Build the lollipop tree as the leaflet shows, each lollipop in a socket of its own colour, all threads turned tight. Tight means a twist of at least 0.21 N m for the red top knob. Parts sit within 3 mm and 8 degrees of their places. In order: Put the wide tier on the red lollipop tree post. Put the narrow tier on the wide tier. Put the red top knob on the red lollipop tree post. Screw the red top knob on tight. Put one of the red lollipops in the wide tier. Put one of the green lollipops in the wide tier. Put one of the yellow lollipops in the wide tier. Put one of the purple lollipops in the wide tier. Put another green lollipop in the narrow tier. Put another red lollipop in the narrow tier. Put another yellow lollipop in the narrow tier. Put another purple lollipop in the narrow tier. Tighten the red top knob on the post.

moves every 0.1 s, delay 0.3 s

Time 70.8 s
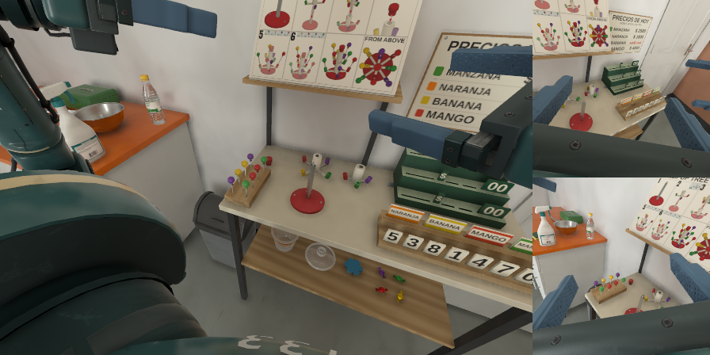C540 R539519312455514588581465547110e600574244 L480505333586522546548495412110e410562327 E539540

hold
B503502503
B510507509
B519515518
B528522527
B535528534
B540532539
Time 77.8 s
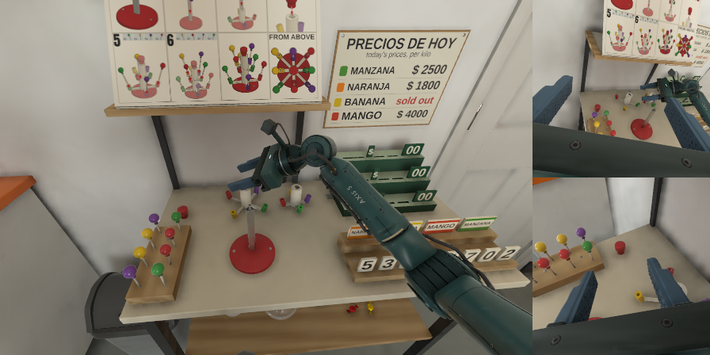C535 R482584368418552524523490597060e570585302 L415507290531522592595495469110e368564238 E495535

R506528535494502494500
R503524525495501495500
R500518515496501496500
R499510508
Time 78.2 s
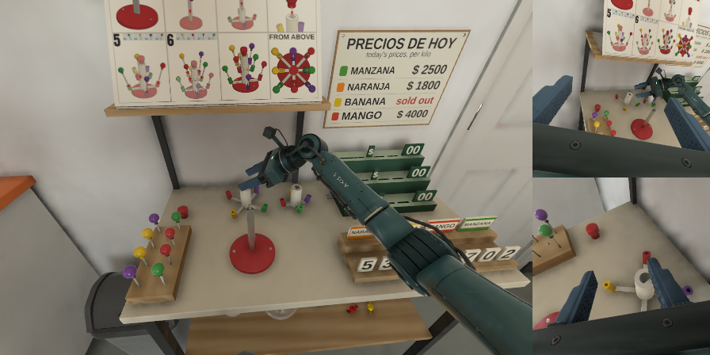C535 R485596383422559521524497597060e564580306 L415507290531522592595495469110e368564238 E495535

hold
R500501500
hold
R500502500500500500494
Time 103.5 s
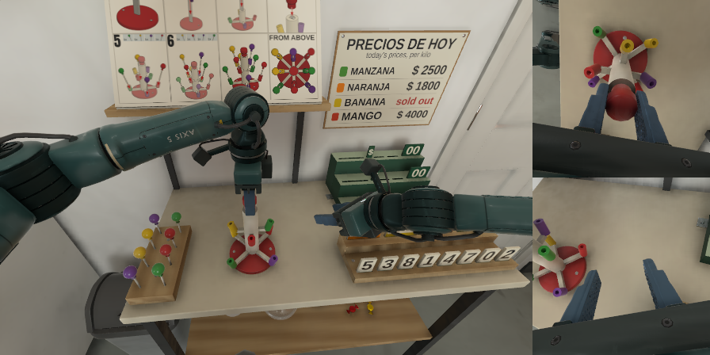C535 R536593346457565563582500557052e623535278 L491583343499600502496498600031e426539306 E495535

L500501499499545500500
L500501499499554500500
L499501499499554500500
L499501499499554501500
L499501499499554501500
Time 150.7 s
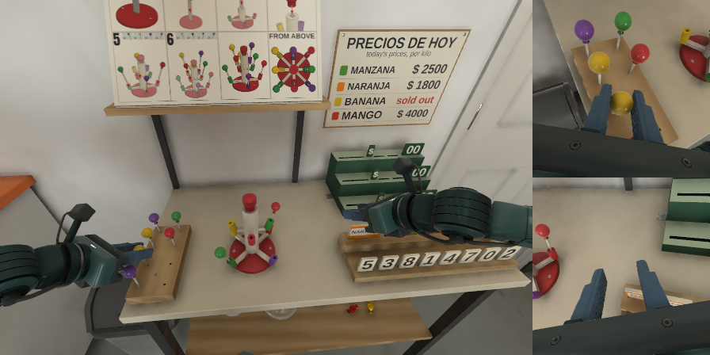C535 R552592347466564569590500545037e629543265 L432602331537565567587500451024e365549238 E495535

L541494521493498493500
L543496525492498491500
L541497527492498491500
L538497530492498491500
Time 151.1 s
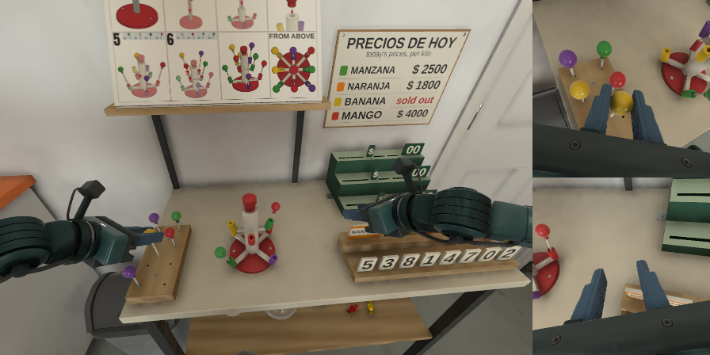C535 R552592347466564569590500545037e629543265 L441594336539566564588495452024e367551247 E495535

L537497531493498492500
L534498531496499494500
L529499529498499497500
L522502522
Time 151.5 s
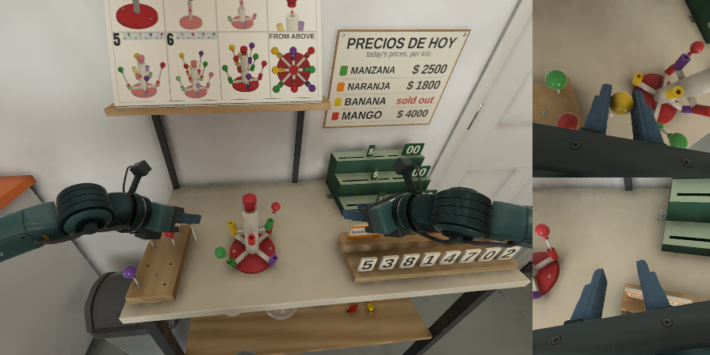C535 R552592347466564569590500545037e629543265 L459593347546568557587477456024e376558267 E495535

L515505514
L507504507
hold
L499500500500500499500
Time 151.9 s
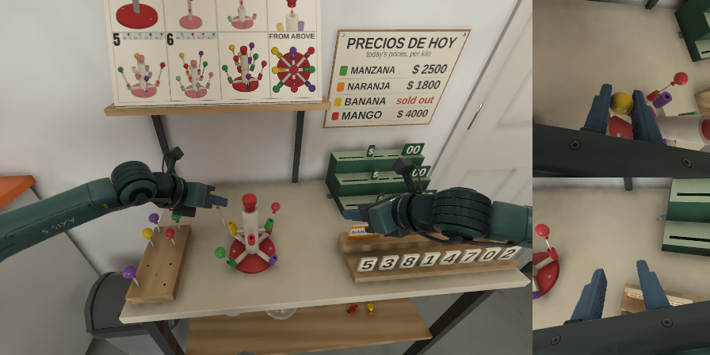C535 R552593347466564569590500545037e629543265 L472593359549568555586471459024e387561281 E495535

Le499497500
L500500500500500500500
L500500500
hold
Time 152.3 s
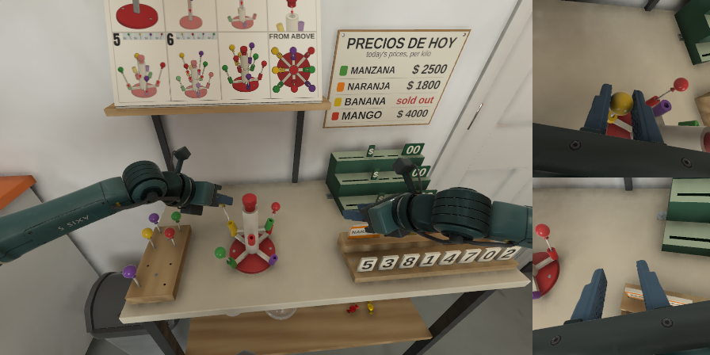C535 R552592347466564569590500545037e629543265 L474594361550567555586470459024e388562283 E495535

L501502500499500500500
L503503501498500499500
L504504501
L502505500
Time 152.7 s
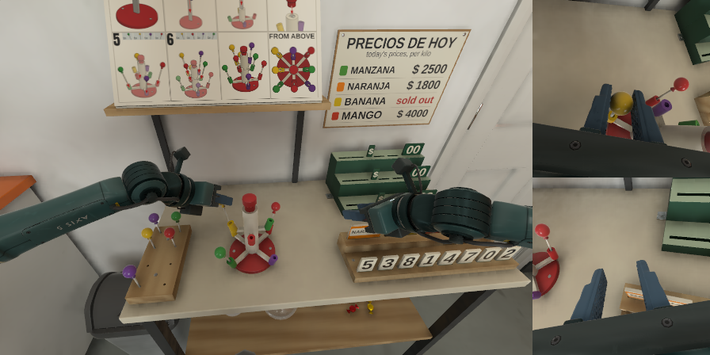C535 R552592347466564569590500545037e629543265 L474594361550567555586470459024e388561283 E495535

L501506499
L501506499499500499500
L501506499
L501506499
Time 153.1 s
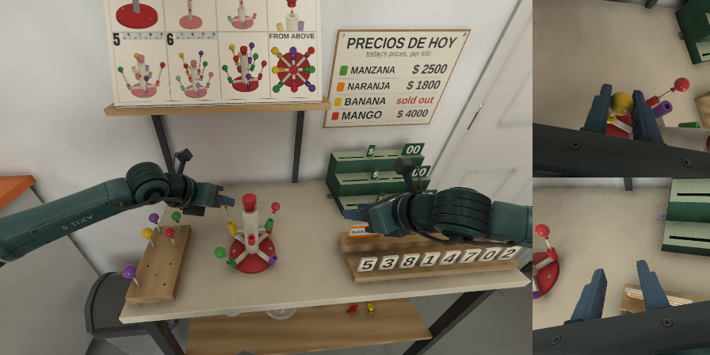C535 R552592347466564569590500545037e629543265 L475596361550568554586469459024e389562283 E495535

L501506499499500499500
L501506499
L501505499499500499500
L501505499499500499500
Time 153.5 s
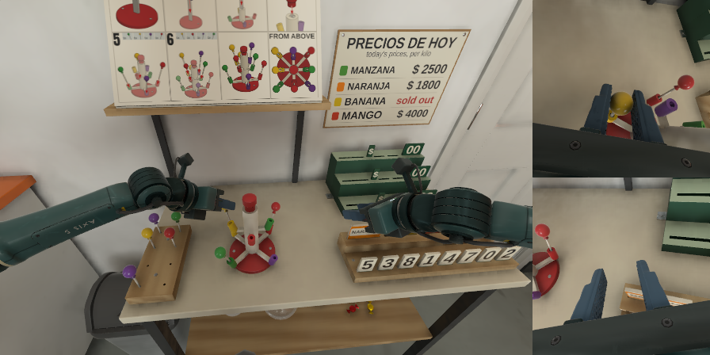C535 R552592347466564569590500545037e629543265 L475598361551568553585468459024e390563283 E495535

L501505500
L500504500500500499500
hold
hold
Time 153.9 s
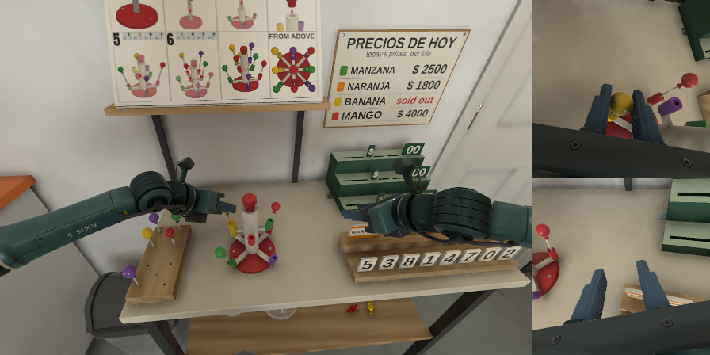C535 R552592347466564569590500545037e629543265 L476600360552568552585466460024e390565283 E495535

L500501500500500500513
hold
hold
hold
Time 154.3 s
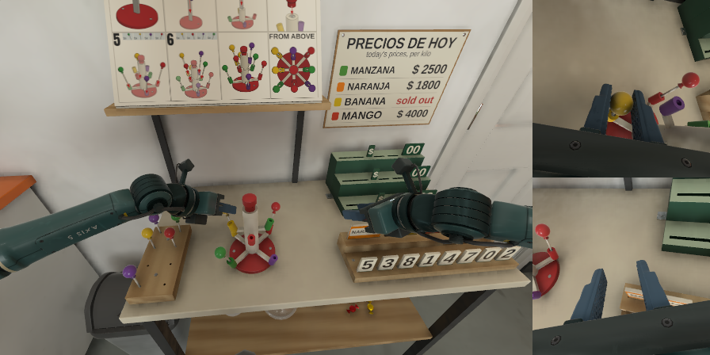C535 R552592347466564569590500545037e629543265 L476601360553567552585465460024e390565282 E495535

hold
L497493497
L492483491500500500506
L481476485501498503500
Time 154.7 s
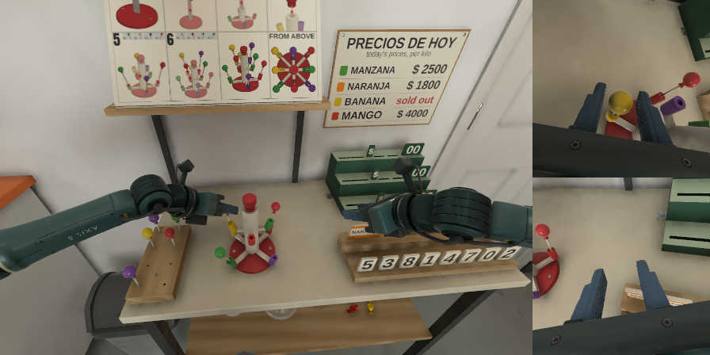C535 R552592347466564569590500545037e629543265 L476601360553567552585465460037e390565282 E495535

L470473479504494506500
L459478479506490508500
L451486484506489509500e474484468
L446494491506489510500e478487468
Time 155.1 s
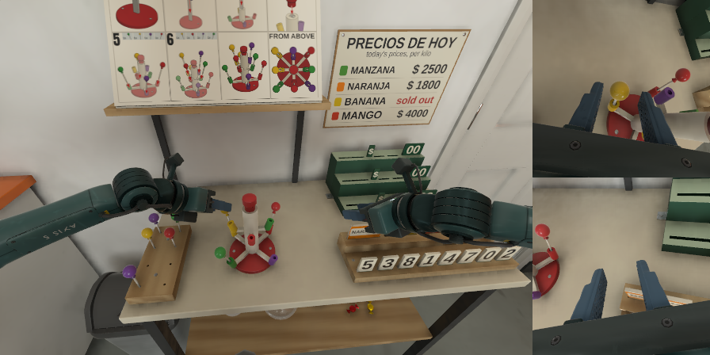C535 R552592347466564569589500545037e629543265 L470594356550568554586468461043e386562279 E495535

L443500497506489510500e481490468
L445506502505489510500e486494473
L448509506505489510500e491496480
L460512508504490509500
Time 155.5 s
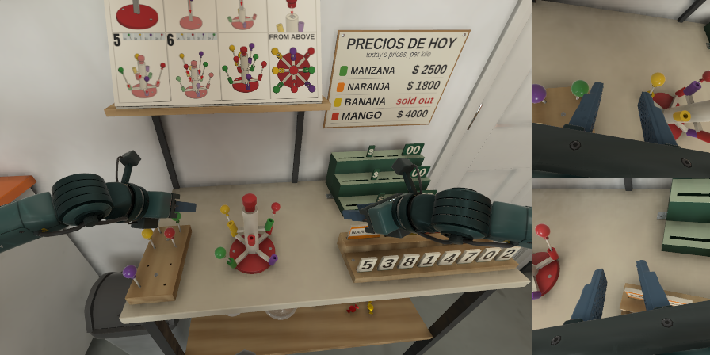C535 R552593347466564569590500545037e629543265 L448589350530567567595483474043e375556266 E495535

L476514508503493507500
L489511506502496504500
hold
hold
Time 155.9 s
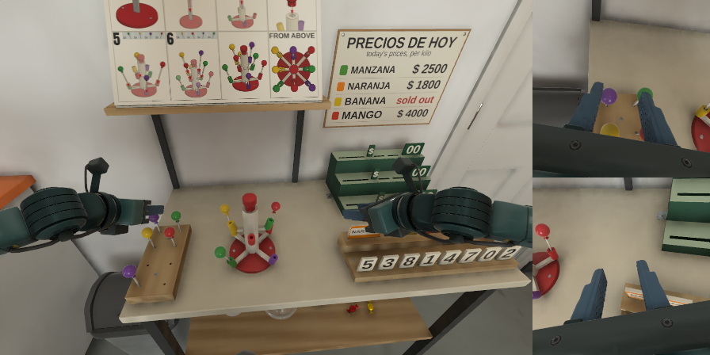C535 R552592347466564569589500545037e630543265 L428593353509565576599499489043e371555257 E495535

hold
hold
L501511505500499500497
L502521509
L502524510
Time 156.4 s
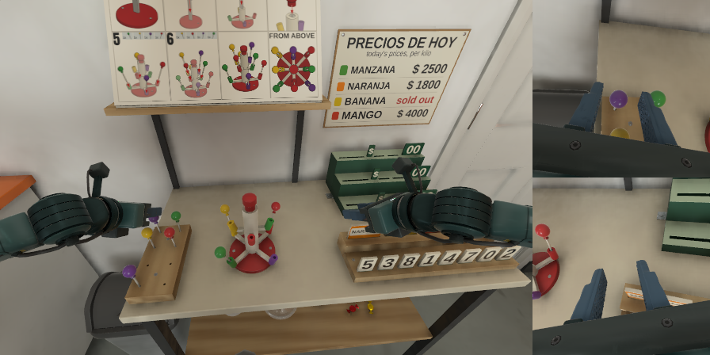C535 R552592347466564569590500545037e629543265 L427594353507564576600500490043e371555257 E495535

L501519508
L500511504
hold
hold
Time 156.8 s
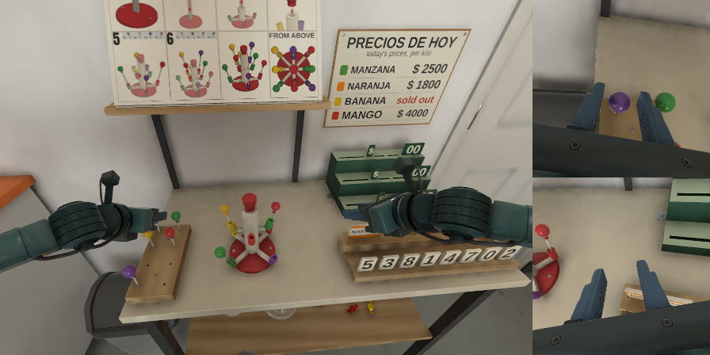C535 R552592347466564569590500545037e629543265 L428602357507564576600500491040e372559260 E495535

L500500500500500500480
hold
hold
hold
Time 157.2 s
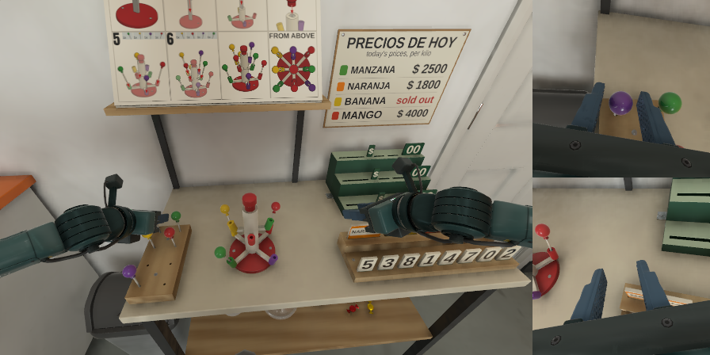C535 R552592347466564569590500545037e629543265 L428604357507564576600500491037e373560261 E495535

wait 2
L500497500500500500496
L500487500
L501475499
L509466496500502502500
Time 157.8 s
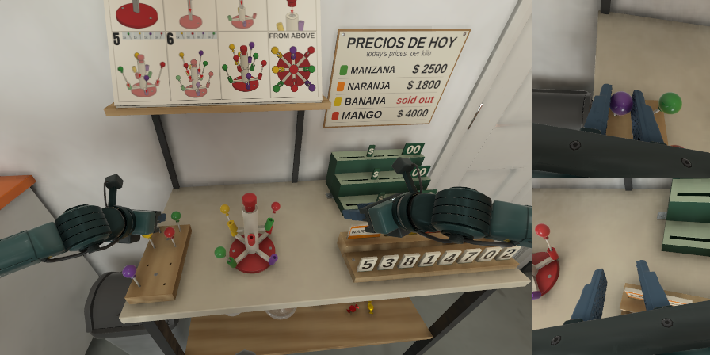C535 R552592347466564569590500545037e629543265 L428604357507564576600500491024e373560261 E495535

L519461492500506503500e500484507
L531464487500509503500
L540470484500510504500
L545475482500510505500
